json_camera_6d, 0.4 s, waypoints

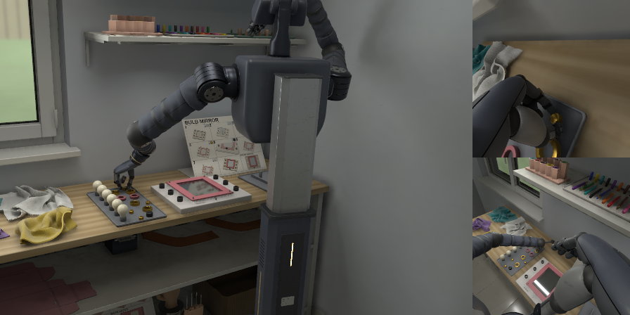R 100 -469 1756, -30 94 -16, -85 -19 49, 96, tips 15 -12 123, 21 106 124, 4 106 125, -13 107 122, -28 104 102. L -485 128 2040, -5 96 28, 100 6 -2, 5, tips 15 -33 124, 15 -62 125, 7 -44 74, -10 -40 66, -21 -39 60. Base. Camera 1503, 5 -96 -28
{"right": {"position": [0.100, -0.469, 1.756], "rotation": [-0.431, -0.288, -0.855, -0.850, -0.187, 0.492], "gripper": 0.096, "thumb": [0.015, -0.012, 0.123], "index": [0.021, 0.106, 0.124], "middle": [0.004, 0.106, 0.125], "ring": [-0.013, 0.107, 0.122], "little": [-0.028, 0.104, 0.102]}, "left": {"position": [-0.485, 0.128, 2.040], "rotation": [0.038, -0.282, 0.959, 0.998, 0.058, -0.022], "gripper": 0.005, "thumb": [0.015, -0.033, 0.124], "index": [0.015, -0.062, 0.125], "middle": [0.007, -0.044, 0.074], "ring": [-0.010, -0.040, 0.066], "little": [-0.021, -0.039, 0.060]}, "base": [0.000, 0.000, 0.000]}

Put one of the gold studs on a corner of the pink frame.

{"right": {"position": [0.099, -0.469, 1.757], "rotation": [-0.432, -0.288, -0.855, -0.850, -0.186, 0.492], "gripper": 0.096, "thumb": [0.015, -0.012, 0.123], "index": [0.021, 0.106, 0.124], "middle": [0.004, 0.106, 0.125], "ring": [-0.013, 0.107, 0.122], "little": [-0.028, 0.104, 0.102]}, "left": {"position": [-0.466, 0.095, 2.034], "rotation": [0.149, -0.273, 0.950, 0.988, 0.088, -0.129], "gripper": 0.000, "thumb": [0.017, -0.045, 0.120], "index": [0.017, -0.051, 0.122], "middle": [0.007, -0.044, 0.069], "ring": [-0.010, -0.040, 0.061], "little": [-0.020, -0.039, 0.056]}, "base": [0.000, 0.000, 0.000]}
